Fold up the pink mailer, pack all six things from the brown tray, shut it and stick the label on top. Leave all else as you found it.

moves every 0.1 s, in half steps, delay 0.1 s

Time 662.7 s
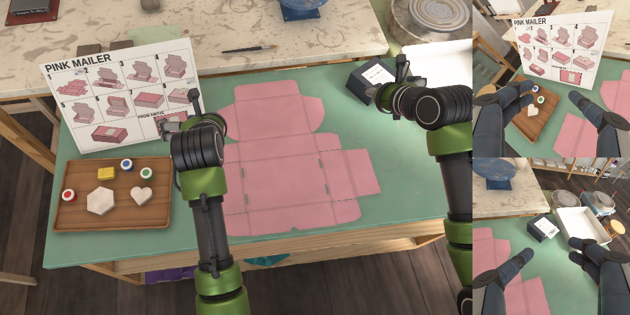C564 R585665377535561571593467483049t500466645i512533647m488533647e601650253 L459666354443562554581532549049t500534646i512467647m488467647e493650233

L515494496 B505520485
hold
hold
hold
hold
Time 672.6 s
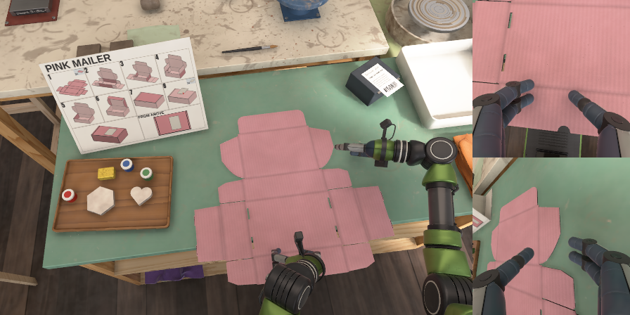C564 R572727369442571541581557517050t500466645i512533647m488533647e608697263 L528735291486590541599508514049t500534645i512467647m488467647e492717190

R476522529493490519500 L500534498
R472526516497496508500 L498532498
R459518503 Lt500501501
R448508493500500500500
R443500488
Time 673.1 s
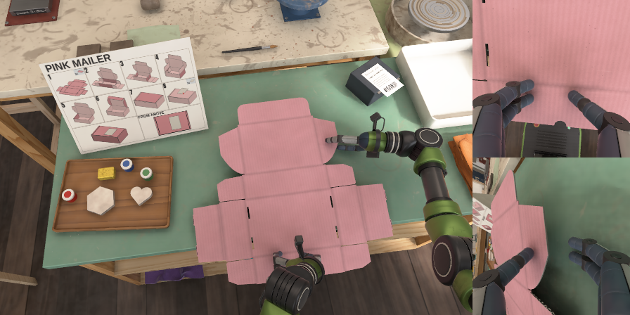C564 R566731375429562533569569519050t500466645i512533647m488533647e609682278 L529742291488590541599507514048t500533645i512467647m488467647e491717188

R449500489 L493490505502502500500t500507501i500495500m500495500
R469500494 L485460518506506503500t500508500
L474440541516510504500t500509500i500495500m500495500
L461448567526516503500
L448468586534522505500t500501500
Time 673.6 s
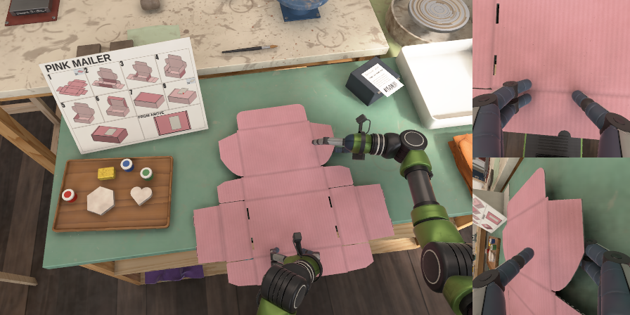C564 R557731374429562533570569519050t500466645i512533647m488533647e605685276 L527737294488589545599507511060t500540646i512463647m488463647e492717190

L441482595538524505500t500498500
L441494593538524505500t500497500
R499498496 L449518582534520504500
L462534559526514503500
L480538532514508502500
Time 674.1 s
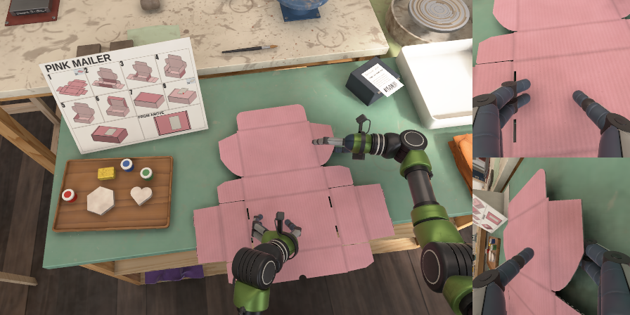C564 R557731374429562533570569519050t500466645i512533647m488533647e605685276 L515733314496574568599510496061t500540646i512462647m488462647e492717195

Ri500499500 L492534511506504501500
L498532500
R501484492508498499500 L498532498
R500460482523496497500
R502440470537492497500
